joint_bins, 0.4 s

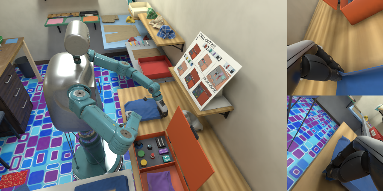R joints 82 57 -113 122 93 -26 -43, 322 -124 26, 0 13 -99, -3 99 13, 0, tips 13 40 125, 21 46 124, 4 48 126. L joints 74 -6 -85 46 74 -43 -10, 563 -123 24, 0 0 -100, -49 87 0, 0, tips 12 -44 125, 22 -49 125, 2 -47 125. Torso joints 297. Base. Camera 234 -949 1012, 17 73 -66, 97 -23 0

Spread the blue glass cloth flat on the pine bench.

141 120 131 140 102 117 173 0 128 128 128 128 128 128 128 128 128 133 149 132 160 127 122 138 0 128 128 128 128 128 128 128 128 128 128 128 128 128
